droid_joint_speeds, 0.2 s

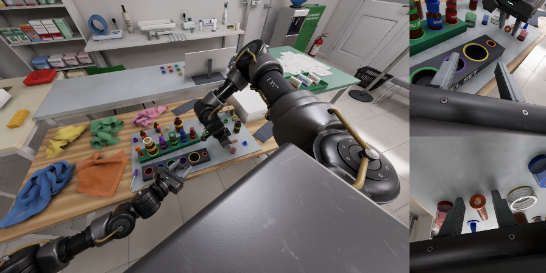R joints 95 34 -136 113 -74 -11 -88, 401 -404 26, -11 -42 -90, 97 -24 0, 42. L joints 46 19 -99 112 13 -31 -135, 398 -136 76, 37 -87 -31, -92 -39 0, 57. Torso joints 698. Base. Head -36 51. Camera 112 -45 638, 51 -37 -78, -59 -81 0

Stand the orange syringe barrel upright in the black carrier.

[0.00, 0.03, 0.01, 0.01, 0.02, -0.02, -0.01, 0.85, 0.00, 0.00, 0.00, 0.00, 0.00, 0.00, 0.00, 0.49, 0.000, 0.000, 0.000, 0.00, 0.00, 0.00]
